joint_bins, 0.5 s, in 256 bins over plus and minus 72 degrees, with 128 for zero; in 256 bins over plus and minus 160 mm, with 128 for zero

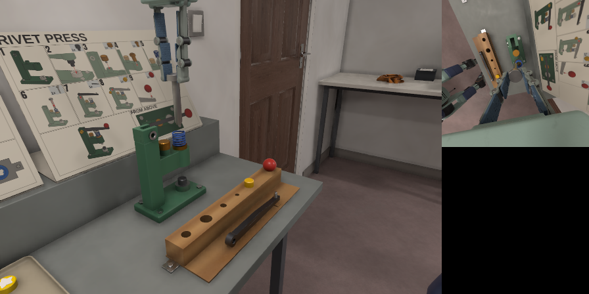R joints -35 51 -53 64 -141 -82 82, 631 99 299, -1 1 -100, 100 -5 -1, 33. Torso joints 423. Base. Camera 222 540 375, 52 -77 -38, -83 -55 -1

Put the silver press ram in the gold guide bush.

131 131 129 125 129 129 127 41 128 128 128 128
